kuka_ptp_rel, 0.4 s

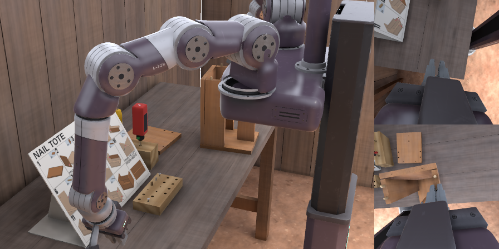R joints 67 50 10 103 -109 -26 41, 308 -544 1063, 44 2 -90, 7 -100 1, 6. L joints 50 83 5 84 -145 -37 7, 314 370 888, 1 -52 -85, -100 0 -1, 13. Torso joints 932. Base. Camera -205 1259 1663, 33 -85 -42, -93 -36 0

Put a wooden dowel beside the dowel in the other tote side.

R: PTP_REL {A1 0.20, A2 -0.36, A3 -0.41, A4 0.38, A5 -0.95, A6 -0.40, A7 0.93}
R: GRIP(21.2)
L: PTP_REL {A1 0.11, A2 0.08, A3 -0.05, A4 -0.11, A5 -0.11, A6 -0.11, A7 0.00}
